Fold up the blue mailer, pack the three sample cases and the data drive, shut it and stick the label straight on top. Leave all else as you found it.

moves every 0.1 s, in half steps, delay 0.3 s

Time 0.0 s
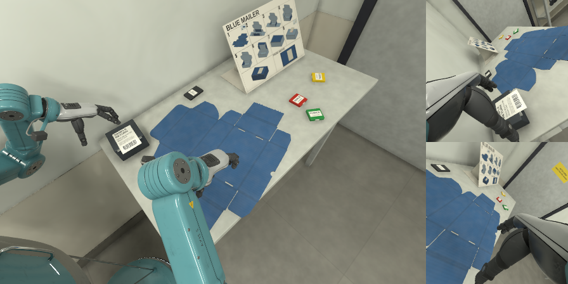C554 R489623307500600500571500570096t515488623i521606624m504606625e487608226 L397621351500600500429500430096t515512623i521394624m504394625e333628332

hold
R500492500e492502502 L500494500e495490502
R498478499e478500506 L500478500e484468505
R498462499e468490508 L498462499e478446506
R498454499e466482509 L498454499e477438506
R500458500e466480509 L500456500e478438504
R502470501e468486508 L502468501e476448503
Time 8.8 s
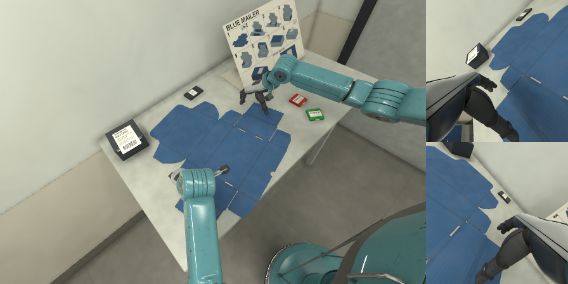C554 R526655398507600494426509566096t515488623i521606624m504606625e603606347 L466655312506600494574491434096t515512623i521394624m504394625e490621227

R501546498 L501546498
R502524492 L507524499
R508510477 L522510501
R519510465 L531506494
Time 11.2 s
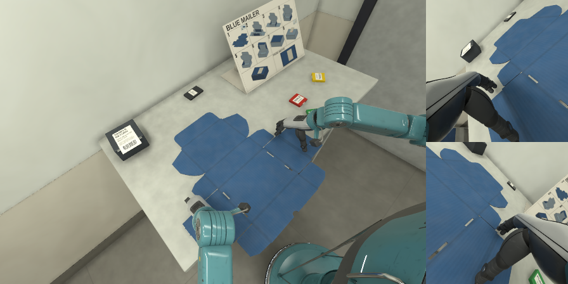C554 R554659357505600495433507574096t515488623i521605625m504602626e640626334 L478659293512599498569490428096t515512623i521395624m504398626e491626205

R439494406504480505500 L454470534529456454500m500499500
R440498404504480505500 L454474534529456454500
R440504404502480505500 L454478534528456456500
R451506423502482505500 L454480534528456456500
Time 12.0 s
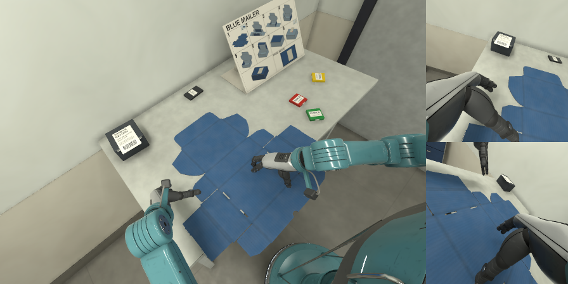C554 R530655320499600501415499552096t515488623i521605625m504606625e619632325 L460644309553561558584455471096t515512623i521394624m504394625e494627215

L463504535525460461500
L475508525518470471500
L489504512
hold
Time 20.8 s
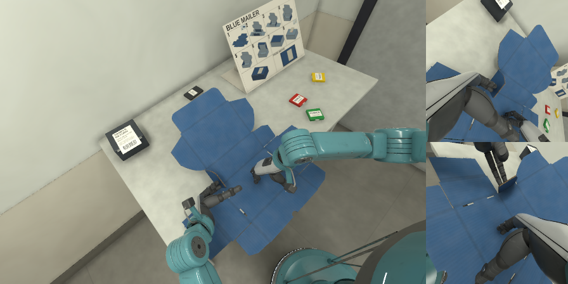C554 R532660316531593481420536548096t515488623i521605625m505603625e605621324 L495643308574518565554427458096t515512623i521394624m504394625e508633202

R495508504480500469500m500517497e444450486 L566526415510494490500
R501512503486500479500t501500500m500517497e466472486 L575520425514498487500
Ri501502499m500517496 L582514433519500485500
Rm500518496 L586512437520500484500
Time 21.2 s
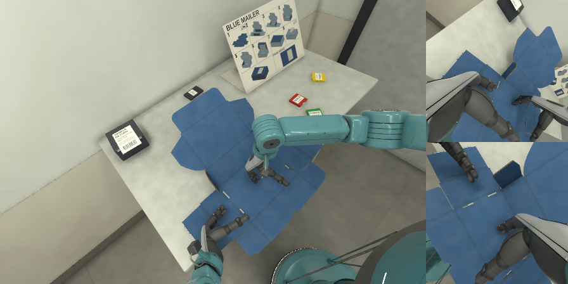C554 R529656317555577467434564540096t515488623i521605625m504602627e591607327 L500648288571512569553426458096t515512623i521395624m504394625e518635183

Rm500519495 L588514438520502484500
Ri500504499 L586518446521502482500
Rm500520495 L583528463523500483500
Ri500505498m499521495 L579546493525500479500
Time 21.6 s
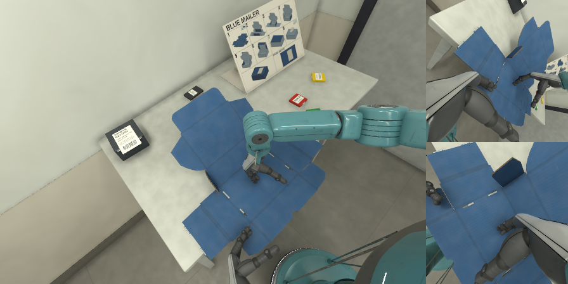C554 R528656318559572464439569537096t515488623i521604625m505602627e587603326 L517651272570496571547427450096t515512623i521395624m504394625e537633166

Ri500505498 L575560525526502478500e536518538
Rm499521494 L557560558520502484500e490528547
L536550576508500493500e474530552
L513510573496496503500e478518532
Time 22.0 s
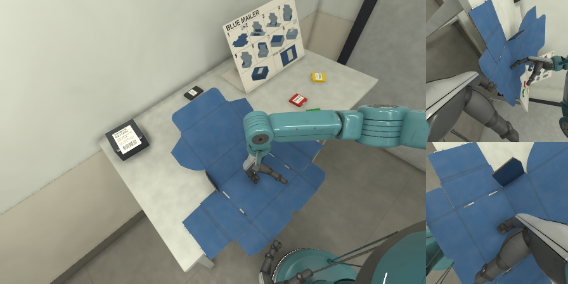C554 R528656318559572464439569537096t516488623i521605624m504604626e587603326 L535656263568475569537431438096t515512623i521395624m504394625e556630162

Rm500522494 L496468562485492510500e478504502
Rm500522493 L494452540480488516500
L500450525479486518500
Rm499523493 L506448519479484518500i502499500e494488474
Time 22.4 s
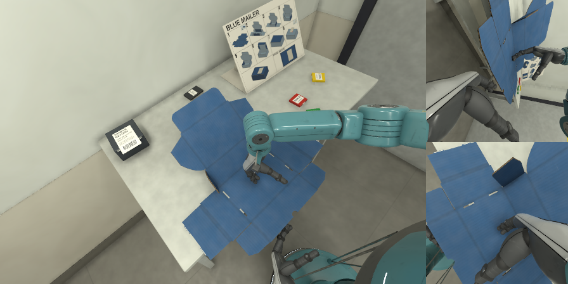C554 R528656318559572464439570537096t516488623i521605624m504604626e587603326 L544664277565464567533434432096t515512623i521395624m504394625e553636171

L504444527478484520500e537498504
Ri501505498 L499446536475482521500i503502501e586508542
Rm500523493 L488452543471480521500e595514572
L470456559471482521500i504506502e544526594
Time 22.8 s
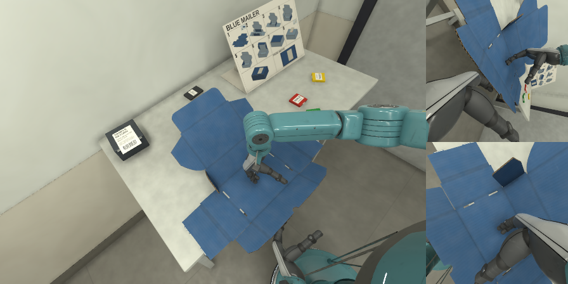C554 R528656318560572464439570537096t516488623i521605624m504605625e587603326 L544655284562484577547430447096t515512623i520392623m504394625e550634166

Ri501504498 L456464574471486521500i504506502e477538606
Rm499523493 L446486580475492516500i505505502e420538598
R504520500499500497500i501502499 L447508573479498514500i505501501e397528581
R514524496507500513500i500498501e537522520 L461518552486500509500e419514549
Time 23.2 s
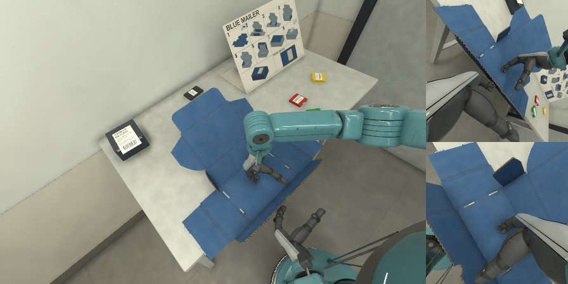C554 R528655318559572464439569537096t516488623i521607624m505606625e587603326 L542646292552509585563429469096t515512623i518393623m504394625e565637179

R523528492515500526500i500496502e568538534 L481514519i503496499e449504511
R528532486519498533500i500494502e577544530 L510500473505502498500i501495498e459494450
R525532486516500529500i500500501 L522490434513504493500i500494498e466484402
R518528492508500515500i500503500m498523494 L510500410511508492500i500494498e465470379
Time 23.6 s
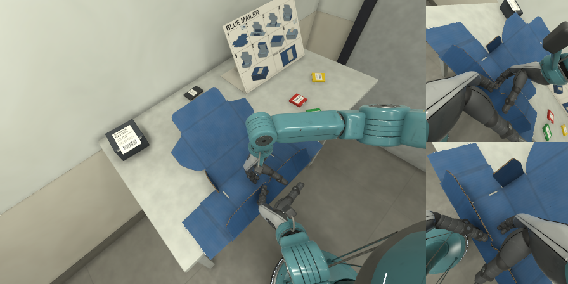C554 R529656318555577467435564540096t516488623i521606623m504606625e591604329 L533645306547526584571432482096t515512623i523399626m504395625e548643196

R509522496501500503500 L489516403506514494500i499493497
Rm499519495 L462526407501518494500i499495498
L444528415498518495500i498498499
Rm500517495 L448524436497514496500i499499500
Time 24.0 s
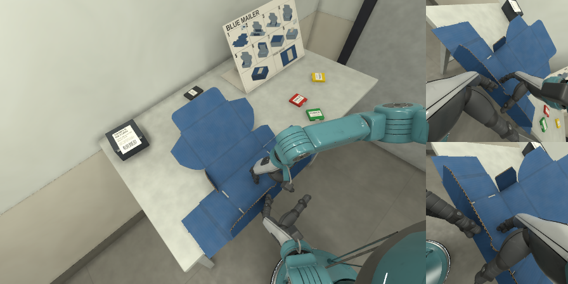C554 R532659315534592480422540548096t516488623i521605625m504609624e605611334 L535644295550519585568431476096t515512623i523396625m504394625e540639180

Rt499501500m500517496 L463516459499510497500i499500500
L480508482
Rm500516497 L491504495498502499500
Rm500515497
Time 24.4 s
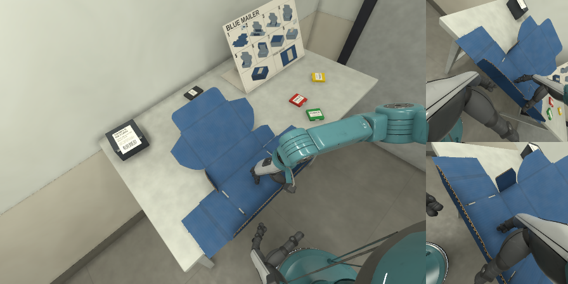C554 R532659315533592480421539548096t516487623i521604625m503610624e605612334 L527648276560518578562429468096t515512623i522394624m504394625e523625159

Rm500515497
Rm500515497
Rt500501500m500514497
Rm500514498
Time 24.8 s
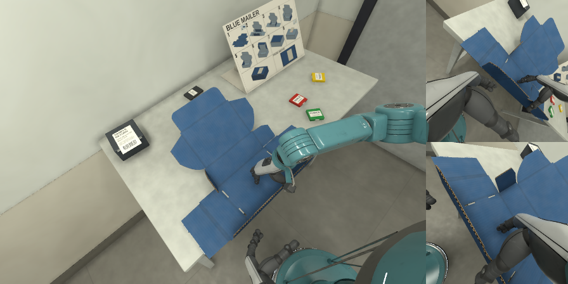C554 R532659315533592481421538548096t515487623i521604625m504609625e605612334 L524649274562517576561428467096t515512623i521394624m504394625e518621157

hold
Rt500501500m501513498
Rt500502500
Rt500502500
Rt500502500m501512498
R504520500t500503501
hold
Rm500512498
Rt500502500m500511498
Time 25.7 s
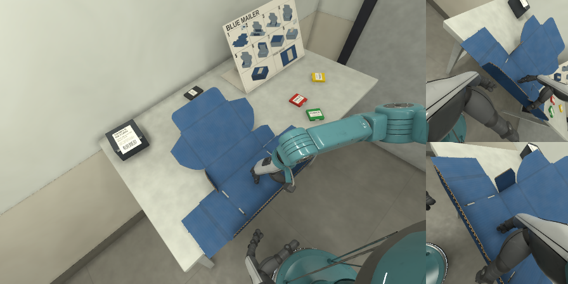C554 R532659316533592481421538548096t516490622i521604625m504608625e605612334 L524649274562517576561428467096t515512623i521394624m504394625e519621157

hold
hold
Rm500511498
hold
Rm500510498
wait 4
Rm500509498
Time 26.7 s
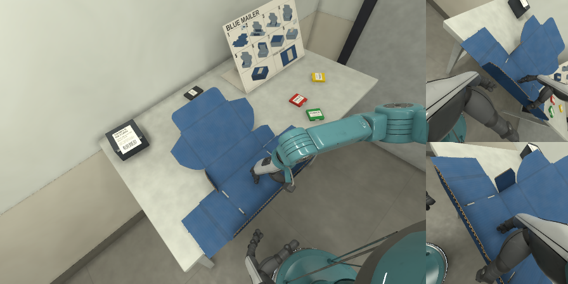C554 R532659316533592481421538548096t516491623i521604625m504608625e605612334 L524649274562517576561428467096t515512623i521394624m504394625e519621157

hold
Rm500509499
hold
Rm500508500
hold
hold
Rm500508500
hold
hold
Rm500507500
hold
hold
hold
hold
hold
hold
hold
Rm500507500
hold
hold
hold
hold
Rt499501500
Rm500506500
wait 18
Rm499505499
hold
hold
Rt500501500m500505500
Rt500501501
Rm500505501
hold
hold
hold
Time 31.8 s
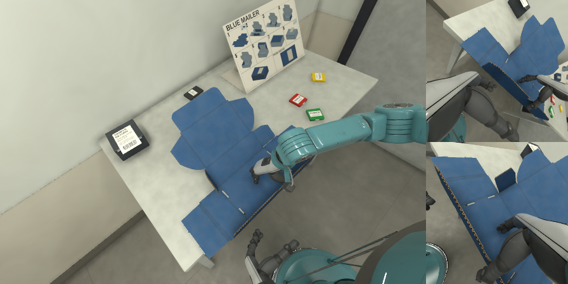C554 R532660316533592480421539548096t515491622i521604625m504607624e605612334 L524649274562517576561428467096t515512623i521394624m504394625e519621157

hold
Rm500505501
hold
hold
Rm500505500
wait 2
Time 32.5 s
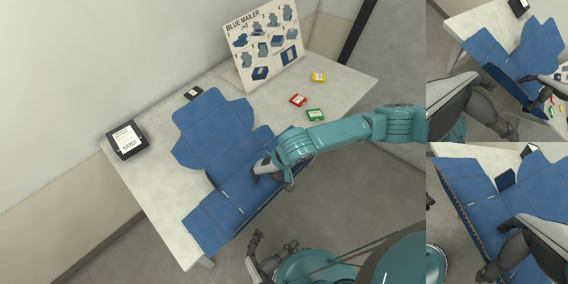C554 R531659316533592481421538548096t515491623i521604625m504606626e605612334 L524649274562517576561428467096t515512623i521394624m504394625e519621157

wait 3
Rt501502500
hold
Rm500504500
L497502501
L476508494500510500500
Rt500501500 L445514484499522497500e390426502
L422516485497524496500e377412513
L415510513498514499500e420458534
L427504551e463514555
Rt499501500 L457500579500504500500
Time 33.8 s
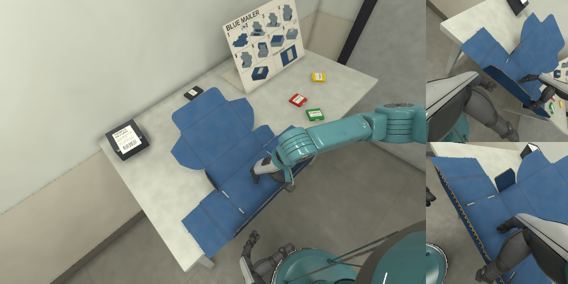C554 R532659316533592480421538548096t516492623i521604625m504607625e605611334 L520651272568517571558428462096t515512623i521394624m504394625e508615157

L486498590499508502500
L519500583499518502500
L545500568500528500500
L559502539500530500500i501499499
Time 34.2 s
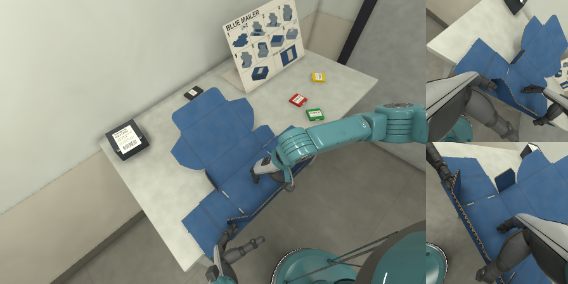C554 R531659316533592481421538548096t516492623i521604625m504606625e605611334 L506652280573517566554427458096t515512623i520395625m504394625e497614168

L557502513499528502500i500499500
L535502498
L505500496
L462500491499488497500
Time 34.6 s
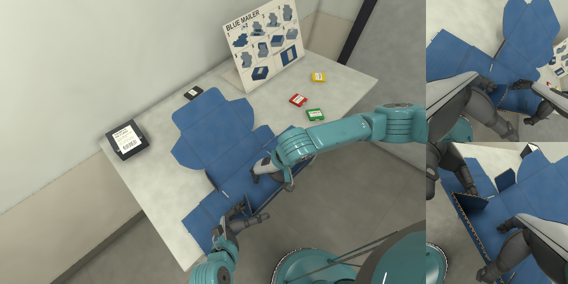C554 R531659316533592481421538548096t516492622i521604625m504606625e605611334 L514652294584517552546427449096t515512623i521395624m504393625e496621184

Rm500505501 L429502484499474497500i500501500
L428502470500474500500m499501501
L447500463500482500500
L472500476500490500500
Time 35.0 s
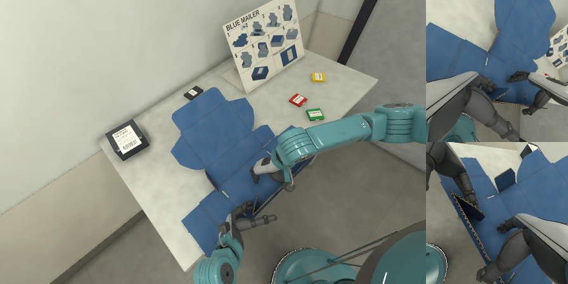C554 R531659316533592480421538548096t516492622i521604625m504606625e605611334 L515652292586517549544427448096t515512623i521394624m505393625e496621184

hold
Rt500500501m500505500 L497502501m500500499
hold
hold
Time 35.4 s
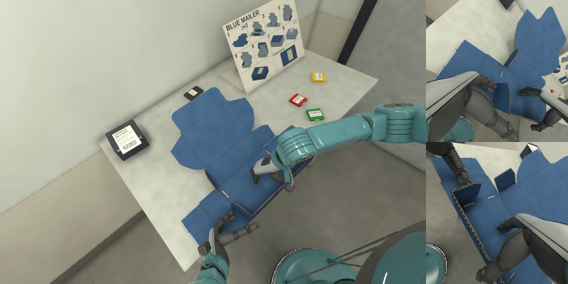C554 R531659316533592481421538548096t516492622i521604625m504606626e605611334 L504652287578517560551427455096t515512623i521395624m504394626e495617176

hold
hold
L499502502
hold
Rm500505499
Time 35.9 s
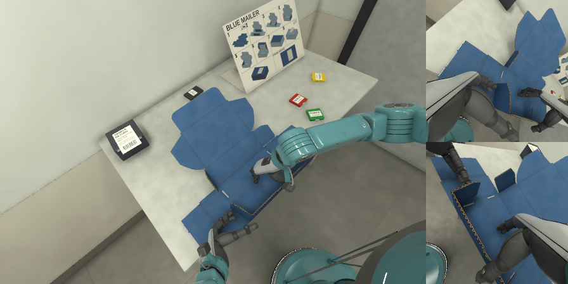C554 R531659316533592481421538548096t515490623i521604625m504606626e605611334 L503652286578518561552427455096t515512623i521395624m504394625e495617175

hold
hold
Rt501503500
hold
Rm499504501
Rt500501501
Rt500501501
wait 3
Rm500504501
Rt500503500
hold
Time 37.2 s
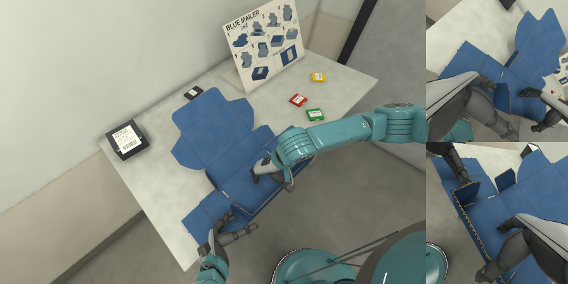C554 R531659316533592480421538548096t516491623i521604625m504607625e605611334 L503652286578518561552427455096t515512623i521395624m504394625e495617176

hold
hold
hold
hold
hold
hold
Rm500505500
hold
hold
hold
hold
R508518498
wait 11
Rt499501501
hold
hold
hold
hold
hold
Rt500502500
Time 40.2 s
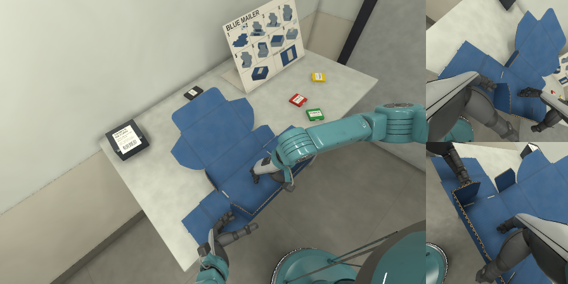C554 R532659316533592480421538548096t515491623i521604625m504607625e605611334 L503652286578518561552427455096t515512623i521395624m504394625e495617175

hold
Rt500501500m500504501
hold
hold
Rt501501500
hold
hold
Rt500501500m500505500
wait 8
Rt499501500
hold
hold
Rt499500500
hold
hold
Rm499505499
hold
hold
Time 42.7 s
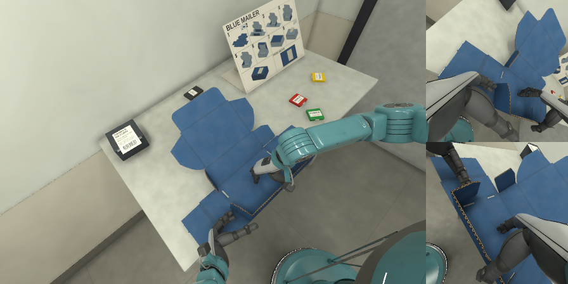C554 R532659316533592481421538548096t516492622i521604625m504607625e605611334 L503652286578518561552427455096t515512623i521395624m504394625e495617175

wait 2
Rt500501500m500504501 L518508458517492486500
L534516416534484475500
Rm500505501 L535524405540480472500e616530411
L524532418543480471500
L512546436546484470500
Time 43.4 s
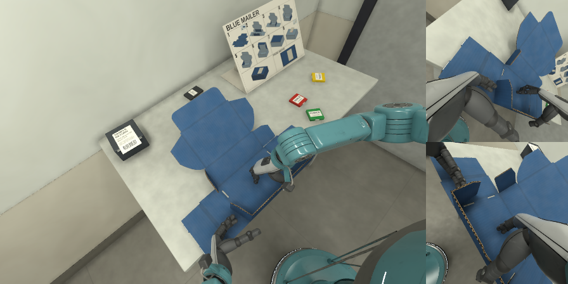C554 R531660316533592480421539548096t516492622i521604625m504606624e605611334 L506653281576508564548427451096t515512623i521394624m504394625e497617171

L500552459549488472500
Rm500504501 L494558481547492473500
L490560497542496473500
L480540516529496479500
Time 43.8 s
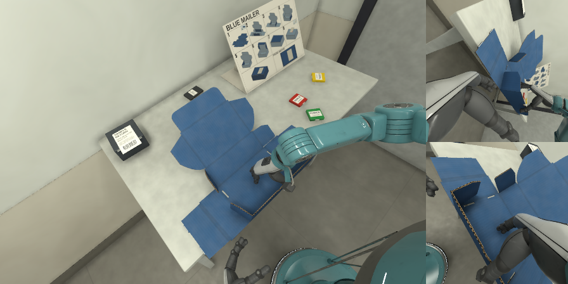C554 R532659316533592480421538548096t516492622i521604625m504607625e605612334 L510659264565471570541436435096t515512623i521394624m504394625e524626160

L466506541509496491500
L468476546486496504500
L483454532467498514500
L496444520456500522500
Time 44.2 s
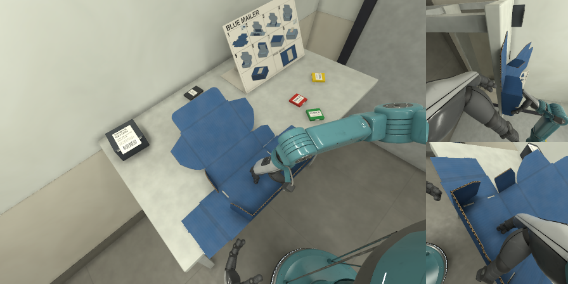C554 R531659316533592481421538548096t516492622i521604625m504606625e605612334 L506667265555444562535448422096t515512623i521394624m504394625e532638179

L500442525451504528500i500501501e421430414
L502444535451510532500i501501501
L501448544454516534500
L497450553461520534500i503503501
